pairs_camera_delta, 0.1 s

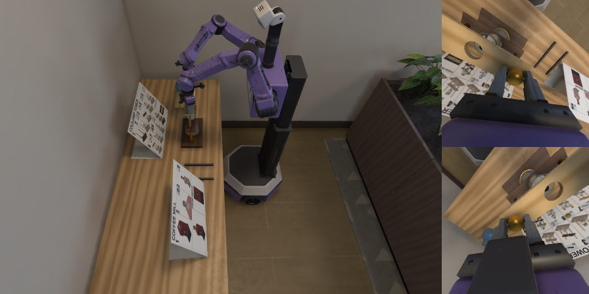R -185 -358 1600, -3 60 80, -47 70 -54, 38. L -178 -213 1493, -4 60 80, 39 74 -54, 38. Base. Camera 2109, 4 -60 -80

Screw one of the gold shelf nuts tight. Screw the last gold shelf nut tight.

R: position x=+0 y=+1 z=-1 rotation rx=+0.2 ry=-0.5 rz=-0.9 | L: position x=+1 y=+1 z=+0 rotation rx=+0.0 ry=-0.6 rz=-0.8 | base forward=+0 left=+0 turn_left=+0.0
